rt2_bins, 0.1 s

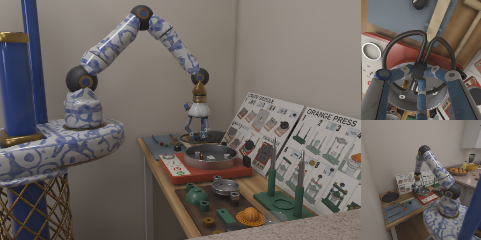R 483 -177 109, 0 0 -100, 85 -53 0, 21, tips 0 -24 147, 12 8 143, -13 11 144. Base. Camera -349 -1110 462, 60 77 -22, 79 -62 0

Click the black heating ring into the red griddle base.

0 125 109 127 128 128 128 244 128 128 128 128 128 128 127 128 128 128 128 128
